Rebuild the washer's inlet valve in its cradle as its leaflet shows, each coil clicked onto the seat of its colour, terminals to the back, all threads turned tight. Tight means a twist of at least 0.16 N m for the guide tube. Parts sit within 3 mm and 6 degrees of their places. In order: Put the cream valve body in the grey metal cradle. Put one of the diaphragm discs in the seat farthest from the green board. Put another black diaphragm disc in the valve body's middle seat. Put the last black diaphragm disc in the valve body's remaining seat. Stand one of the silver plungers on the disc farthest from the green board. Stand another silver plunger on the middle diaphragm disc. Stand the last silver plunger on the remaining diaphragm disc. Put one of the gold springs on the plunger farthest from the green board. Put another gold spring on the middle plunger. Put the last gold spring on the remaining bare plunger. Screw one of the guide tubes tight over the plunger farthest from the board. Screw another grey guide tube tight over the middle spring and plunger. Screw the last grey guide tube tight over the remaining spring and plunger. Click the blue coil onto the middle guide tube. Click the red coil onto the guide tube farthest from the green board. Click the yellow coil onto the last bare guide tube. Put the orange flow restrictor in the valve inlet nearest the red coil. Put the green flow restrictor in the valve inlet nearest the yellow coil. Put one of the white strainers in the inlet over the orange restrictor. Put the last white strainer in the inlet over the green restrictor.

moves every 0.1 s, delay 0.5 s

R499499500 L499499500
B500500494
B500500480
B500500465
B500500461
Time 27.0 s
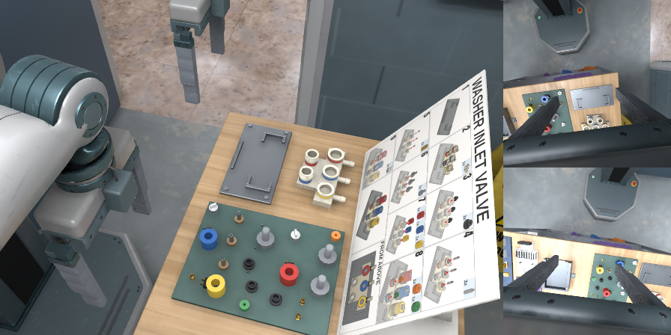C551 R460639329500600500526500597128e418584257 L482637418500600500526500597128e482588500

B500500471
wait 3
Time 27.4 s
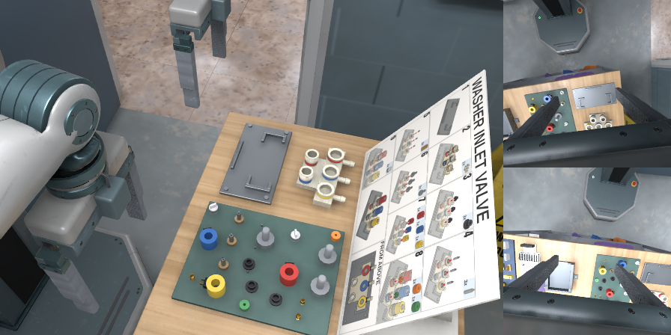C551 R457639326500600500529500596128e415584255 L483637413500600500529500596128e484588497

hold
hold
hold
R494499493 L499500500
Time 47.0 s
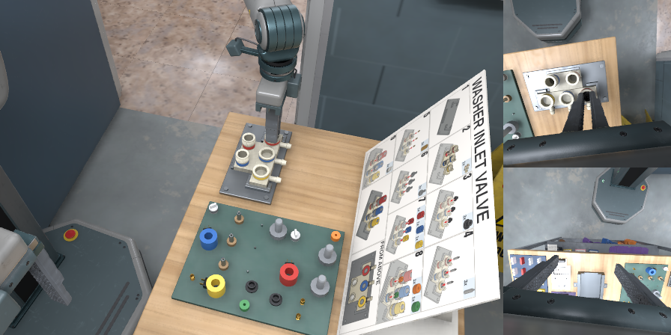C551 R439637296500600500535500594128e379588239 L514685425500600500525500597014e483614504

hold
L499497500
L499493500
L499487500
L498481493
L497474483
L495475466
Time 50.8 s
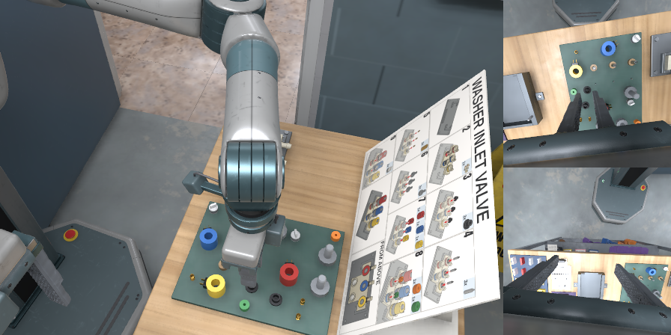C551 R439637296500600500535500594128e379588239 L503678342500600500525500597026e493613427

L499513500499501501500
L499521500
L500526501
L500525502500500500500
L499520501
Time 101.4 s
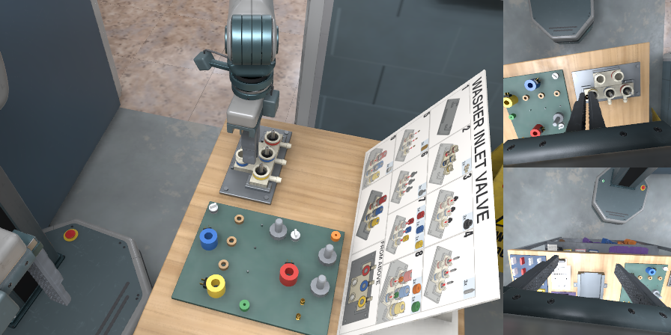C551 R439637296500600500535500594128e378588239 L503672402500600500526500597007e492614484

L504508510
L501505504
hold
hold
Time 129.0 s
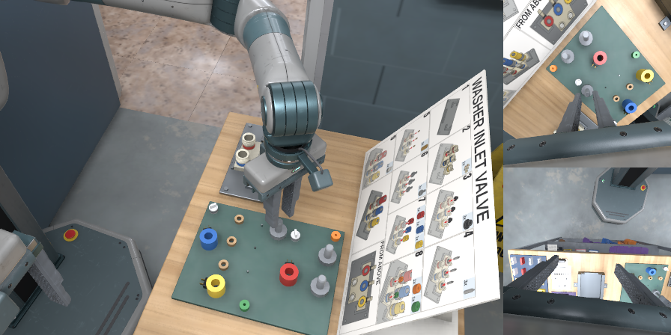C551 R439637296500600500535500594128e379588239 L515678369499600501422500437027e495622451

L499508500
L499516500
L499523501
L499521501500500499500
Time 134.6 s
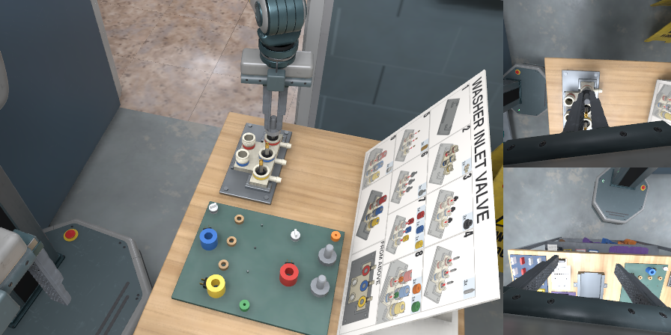C551 R439637296500600500535500594128e379588239 L514677425499600500600501493013e483617504

L499506501
hold
L499499500
hold
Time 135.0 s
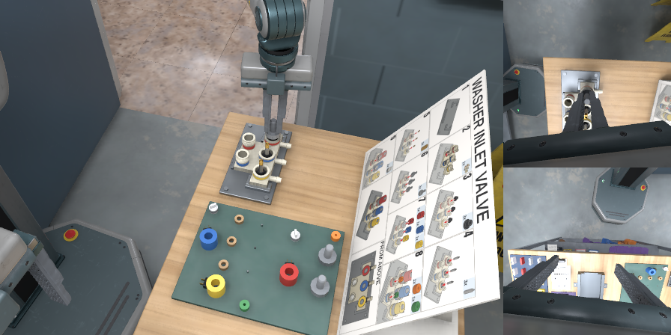C551 R439637296500600500535500594128e379588239 L514679425499600500600501493013e483617504

hold
hold
hold
hold
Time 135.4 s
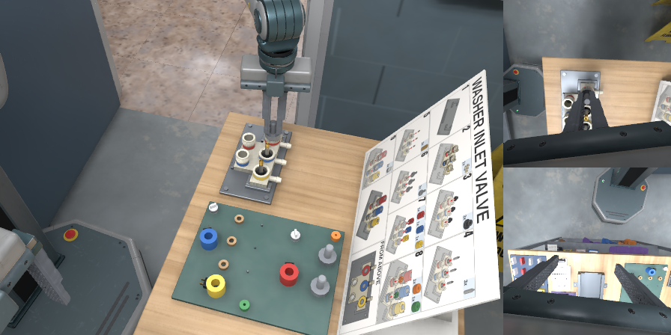C551 R439637296500600500535500594128e379588239 L514680425500600500600500493013e483618504

L499500501500522500500
L499500501500545500500
L499500501500564500500
L499500501500570500500
L499500501500571500500
L499500501500571500500e502496497
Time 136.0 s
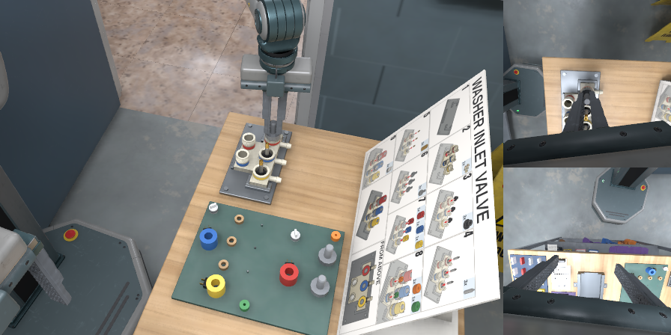C551 R439637296500600500535500594128e379588239 L514680425500600500600500493013e483618504

L499500501500571500500
L499500501500572500500
L499500501500572500500
L499500501500572500500e502496497
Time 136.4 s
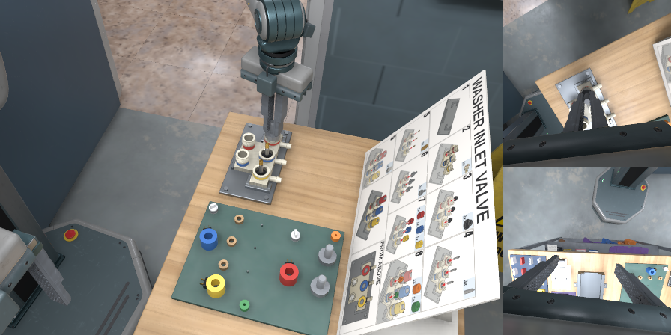C551 R439637296500600500535500594128e379588239 L514680425500600500579500439013e483617504

L499500501500572500500
L499500501500572500500
L499500501500572500500
L499500500500571500500
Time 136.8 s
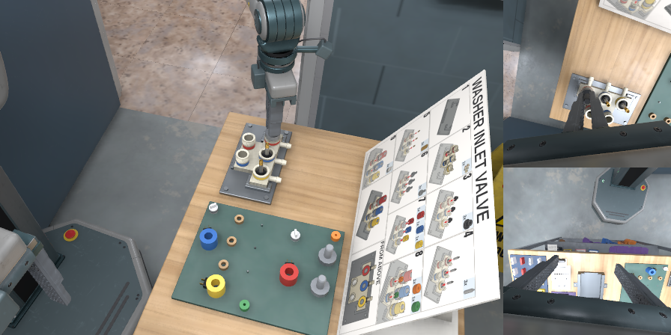C551 R439637296500600500535500594128e379588239 L514680425500600500510500400013e483616504

L499500500500571500500e502496497
L499500500500571500500
L499500501500572500500
L499500501500572500500
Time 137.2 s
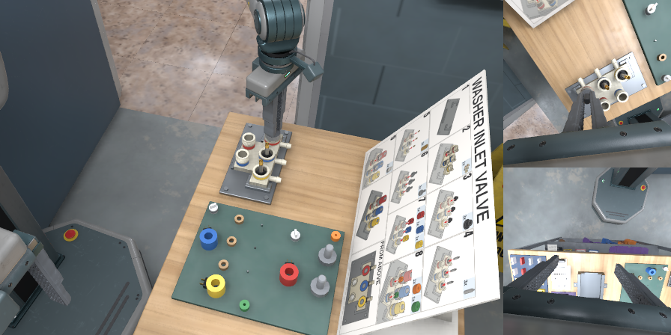C551 R439637296500600500535500594128e379588239 L514680425500600500433500425013e483615504

L499500501500572500500
L499500501500572500500e501497499
L499500500500572500500
L499500500500572500500
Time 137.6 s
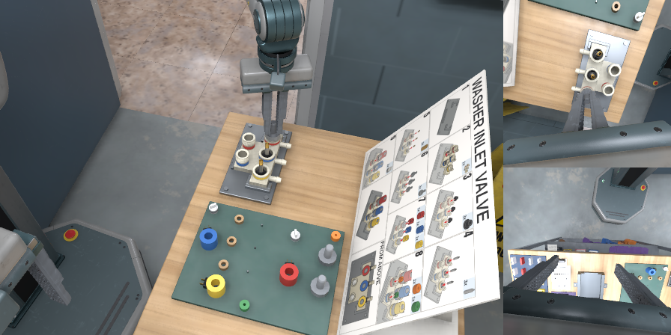C551 R439637296500600500535500594128e379588239 L514680425500600500400500497013e483614505

L499500500500572500500
L499500500500571500500
L499500500500571500500e502495497
L499500500500571500500
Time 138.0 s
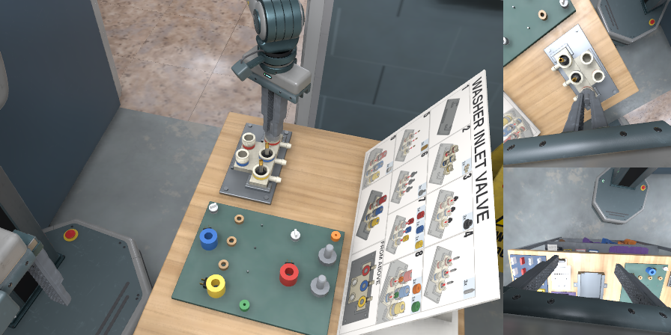C551 R439637296500600500535500594128e379588239 L514680425500600500430500571013e483613505

L499500500500572500500
L499500500500568500500
L499500500500549500500
L499500500500523500510
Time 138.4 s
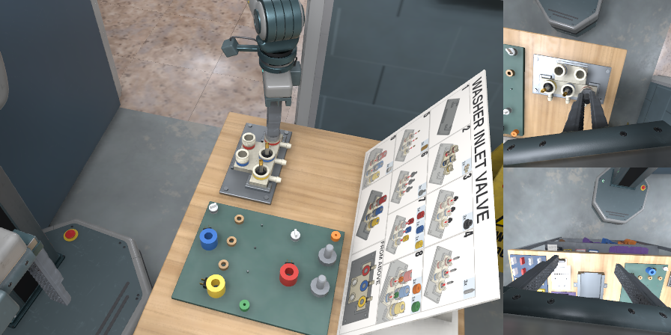C551 R439637296500600500535500594128e379588239 L514680425500600500504500600013e483612505

L499500500500487500509
L500500500500457500500
L500499500500438500500
L499499500500430500500e501501498
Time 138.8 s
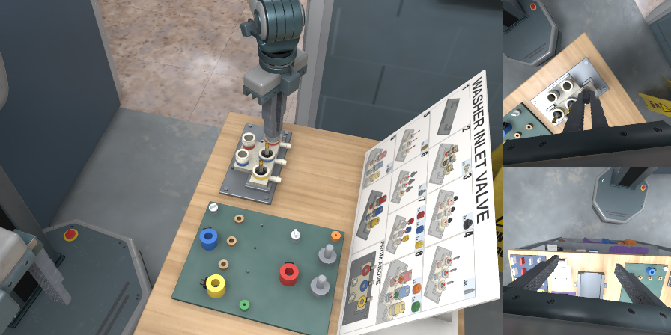C551 R439637296500600500535500594128e379588239 L514680425500600500575500566013e483611505

L499499501500428500500
L499499501500427500500
L499499501500427500500
L499499500500427500500
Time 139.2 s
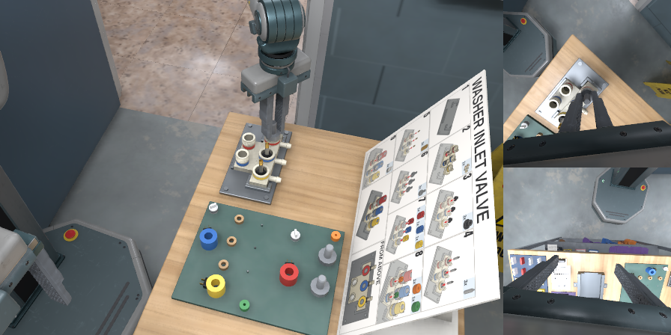C551 R439637296500600500535500594128e379588239 L514681425500600500577500563022e483611505

L499499500500427500500
L499499500500427499500e501501498
L499499500500427500500
L499499500500427500500
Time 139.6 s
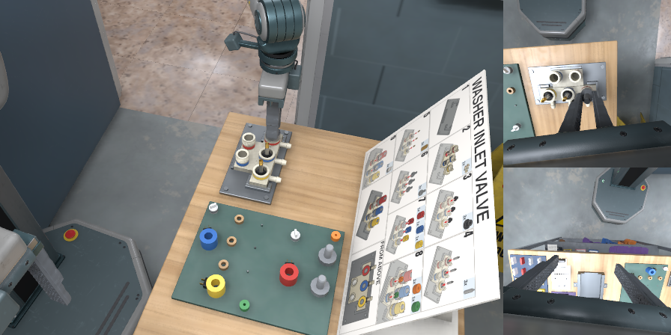C551 R439637296500600500535500594128e379588239 L514680425500600500508500600022e483612505

L499499500500427500500
L499499501500427500500
L499499501500427500500
L499499501500427500500e501503497
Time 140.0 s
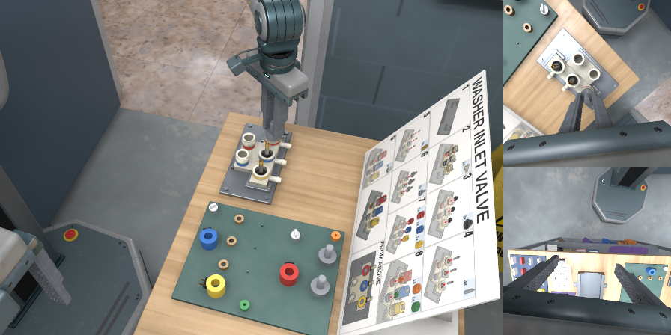C551 R439637296500600500535500594128e379588239 L514680425500600500431500572022e483613505

L499499500500427500500
L499499500500427499500
L499499500500427499500
L499499500500427500500e501503497
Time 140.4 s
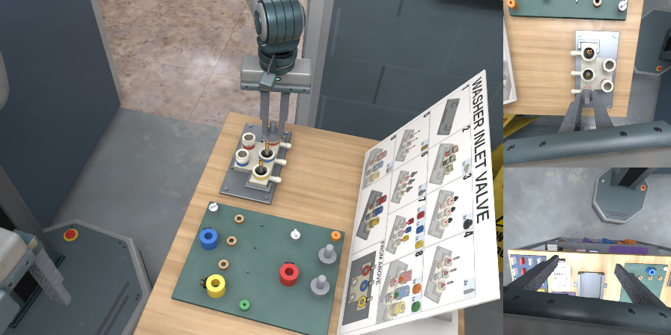C551 R439637296500600500535500594128e379588239 L514681425500600500400500498022e483614504

L499500500500427500500
L499499500500427500500
L499499501500427500500
L499499501500431500500
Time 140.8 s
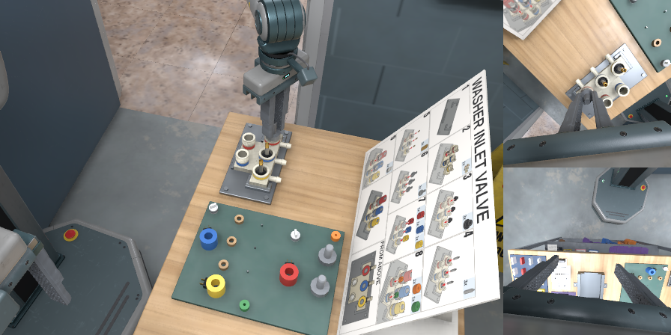C551 R439637296500600500535500594128e379588239 L514680425500600500435500424022e483615504

L499499501500451500500
L499500500500477500478
L499499500500513500500e502497497
L499499500500543500500
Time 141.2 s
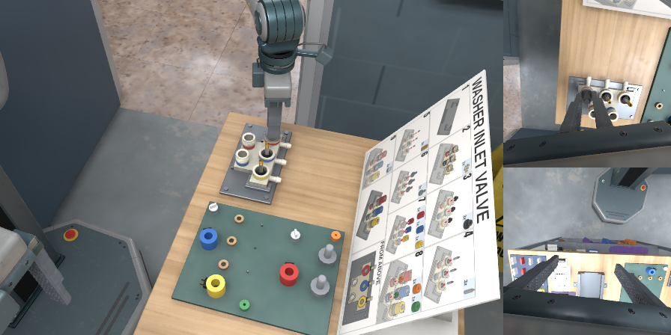C551 R439637296500600500535500594128e379588239 L514681425500600500513500401022e483616504

L499499500500563500500
L499499501500571500500
L499499501500572500500
L499499501500573500500e501495500
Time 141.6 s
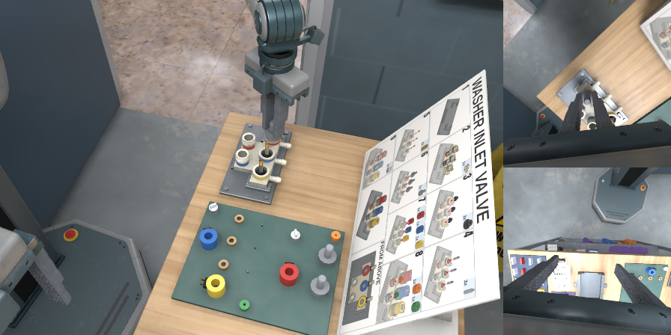C551 R439637296500600500535500594128e379588239 L514681425500600500568500426013e483618504

L499499500500573500500
L499499501500573500500
L499499501500573500500
L499499501500573500500
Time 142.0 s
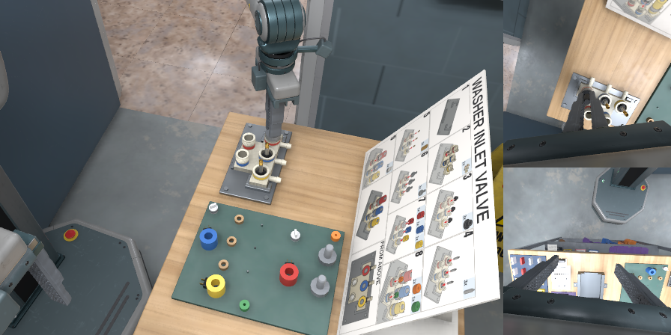C551 R439637296500600500535500594128e379588239 L514681425500600500517500401013e483616504

L499499501500573500500
L499499501500573500500e501494500
L499499501500573500500
L499499501500573500500
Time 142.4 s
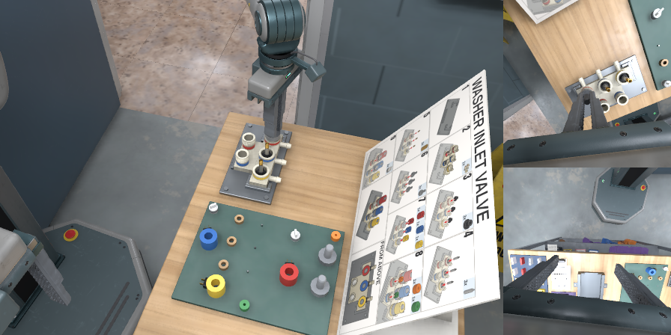C551 R439637296500600500535500594128e379588239 L514681425500600500438500421013e483615504

L499499501500573500500
L499499501500573500500
L500499501500573500500
L500499501500573500500
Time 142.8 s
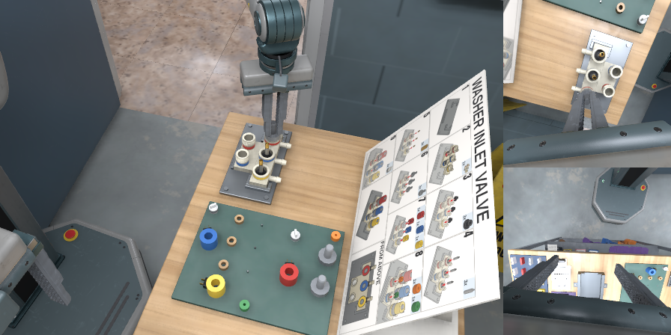C551 R439637296500600500535500594128e379588239 L514681425500600500400500493013e483614504

L500499500500573500500e502496497
L500499500500573500500
L499499500500573499500
L499499501500573500500
